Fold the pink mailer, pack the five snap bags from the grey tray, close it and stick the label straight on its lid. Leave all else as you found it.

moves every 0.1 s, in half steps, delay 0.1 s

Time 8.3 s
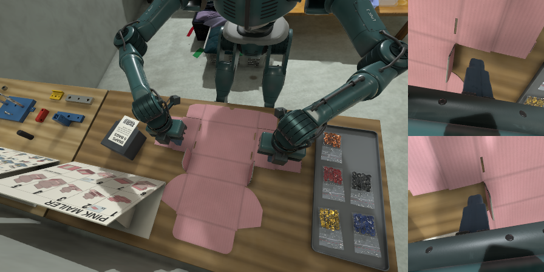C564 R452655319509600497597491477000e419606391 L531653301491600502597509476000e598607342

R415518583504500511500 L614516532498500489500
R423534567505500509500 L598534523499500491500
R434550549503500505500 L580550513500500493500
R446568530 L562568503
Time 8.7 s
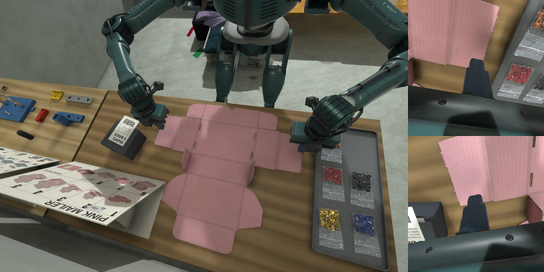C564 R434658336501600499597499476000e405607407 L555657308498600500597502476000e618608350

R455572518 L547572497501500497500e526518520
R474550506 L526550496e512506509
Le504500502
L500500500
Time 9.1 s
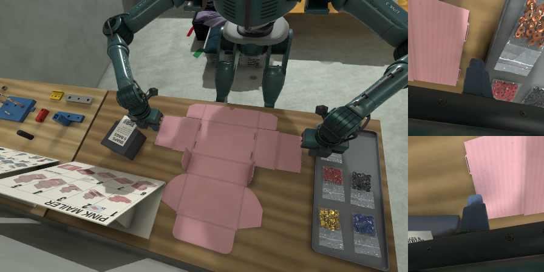C564 R424671341500600500597500477000e402611413 L564670308500600500597500476000e623611354

R500498500
R498500504 L499502498
R489506513501502502500 L491508496500502500500
R480516521500504500500 L483514494500504500500
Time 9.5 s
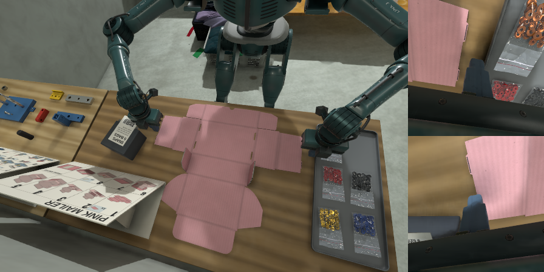C564 R424671341500600500597500477000e402611414 L564670307500600500597500476000e623611354

R484528516500504500500 L485526495
R492532507 L495532496
R500522500 L500524500
hold
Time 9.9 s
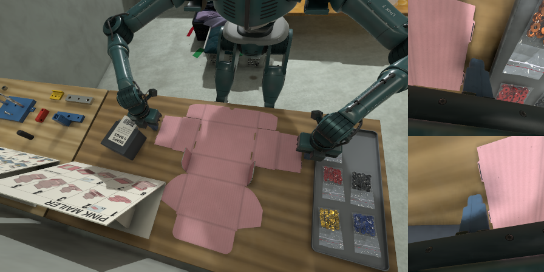C564 R421676344500600500597500474000e401612417 L562675307500600501597500475000e621614353

hold
R514504496 L493506504
R526502494 L486504508
R530500492502496499500 L491502508
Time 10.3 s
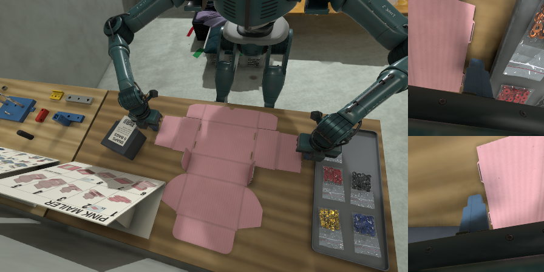C564 R421677344499600500597501474000e401613416 L562675307500600500597500475000e621614353

R520498490 L502500508500498500500
R520494486499496498500 L513496506
R521490488 L512492504501498502500
R515486491 L504486502
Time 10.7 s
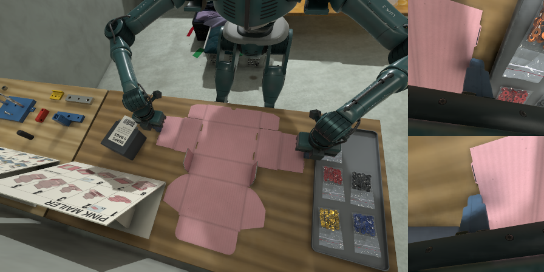C564 R425676342499600501597501476000e403613413 L563675308501600500597499476000e622614354

R511482496 L495480503
R511474496 L490474503
R514468496 L486470504
R520464495 L480464505
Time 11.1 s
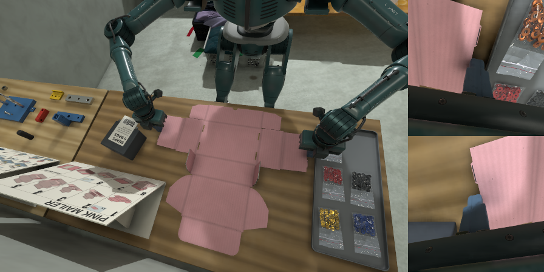C564 R427673341499600501597501476000e403612412 L564671308501600500597499477000e623612354

R526462494 L472460507
R534462491 L463460508
R542466489 L457468509
R550480486 L449480512
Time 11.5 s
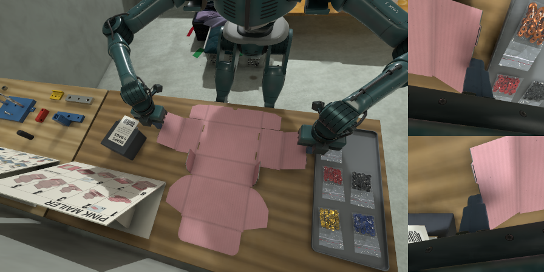C564 R430665340498600500597502476000e403609411 L560663309502600500597498477000e621610352

R556496485 L443496513500500504500
R558510484 L438510514e466502483
R541508487 L457510509
R495492503 L506492499
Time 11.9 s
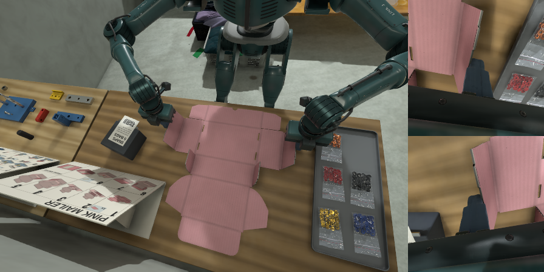C564 R440662338499600500597501476000e406609406 L550661311501600500597499477000e615610349

R446478516 L556478488
R423470520 L578470482
R433472524 L571472490
R483486550 L539486535
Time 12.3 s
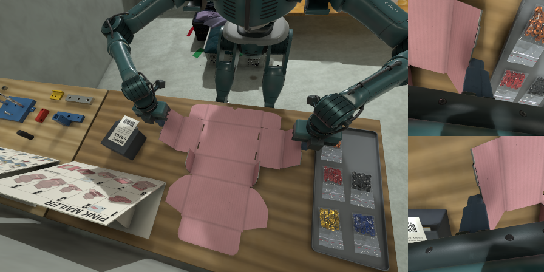C564 R433659340500600500597500476000e404607410 L558657309500600500597500477000e620608352

R534498577 L505498586
R562510589 L484508610
R564518580 L478516604e518502515
R564534560 L470532583503500501500
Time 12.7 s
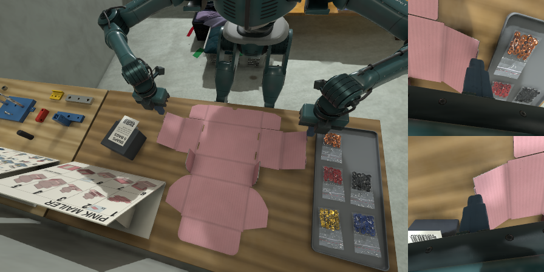C564 R436657354500600500597500477000e399607420 L561656323500600499597500476000e628608357

R562546538 L463546564
R561560517 L455562545
R555564502 L453564530
R535544500 L468544517
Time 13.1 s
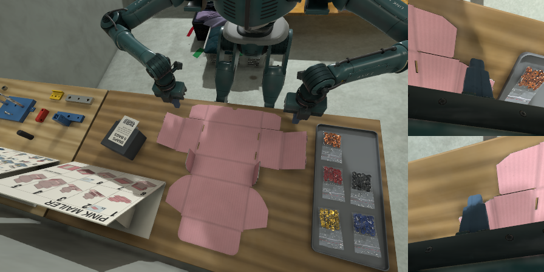C564 R449666363500600500597500476000e399611420 L554665337500600500597500477000e627611357

R513516499 L488516507
hold
hold
R500520500 L503520498500502500500
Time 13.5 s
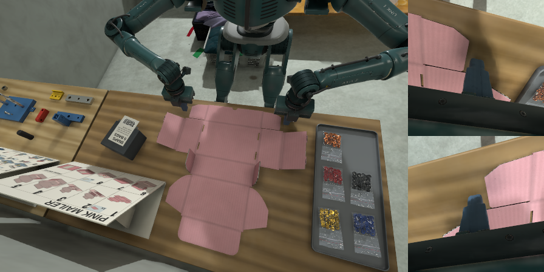C564 R453672363500600500597500476000e401614418 L550670339500600500597500477000e624614355

R500538500500502500500 L504538500
R502532499 L505532501
hold
hold
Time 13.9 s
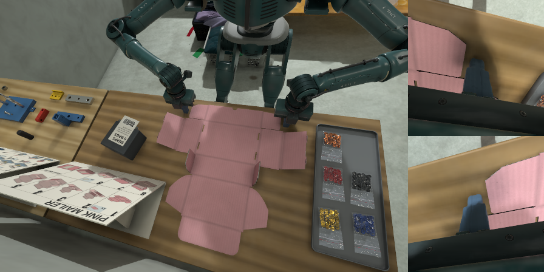C564 R453676363500600500597500476000e401616418 L550675339500600500597500476000e624616356

R514504496 L489504504
R524502493 L476502507
R525498495 L478498506
R511492498 L492492502
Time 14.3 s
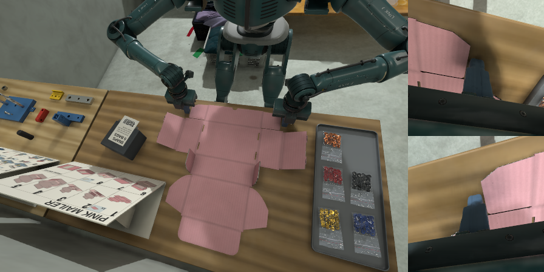C564 R456676362500600500597500475000e403617415 L548675340500600500597500476000e622617355

R508486498 L494486501
R508480498 L491478501
R511472498 L488472503
R516466495 L483468503
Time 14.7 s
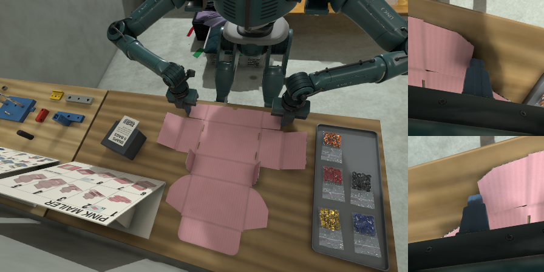C564 R456674362499600500597501475000e403616415 L548672340501600500597499476000e621616354

R526462494499498494500 L474462506501502506500
R539462491497498490500 L461462509503502510500e485482486
R553472487497498488500 L445472514504502514500e475494485
R564490483496498486500 L433488517504500514500e466506483
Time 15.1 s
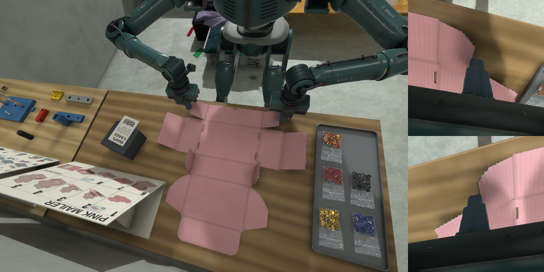C564 R459666361501600500597499475000e403613412 L545665341500600500597501476000e619613352

R572510480498498485500 L427508518505502516500
R561514482497500488500 L438512514503500512500
R557516487496500489500 L445516517502500511500
R550524486497500490500 L448526515502500511500
